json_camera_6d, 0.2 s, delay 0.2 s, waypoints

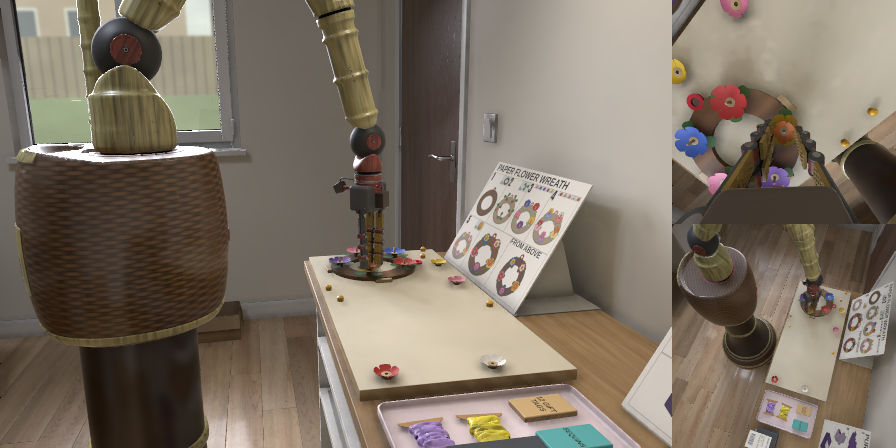R 79 81 1315, 2 97 23, -54 20 -82, 32. Base. Camera 445, -2 -97 -22
{"arm": {"position": [0.079, 0.081, 1.315], "rotation": [0.840, 0.103, -0.533, -0.542, 0.203, -0.815], "gripper": 0.032}, "base": [0.000, 0.000, 0.000]}

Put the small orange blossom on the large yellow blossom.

{"arm": {"position": [0.079, 0.081, 1.315], "rotation": [0.840, 0.100, -0.534, -0.542, 0.206, -0.814], "gripper": 0.049}, "base": [0.000, -0.001, 0.000]}
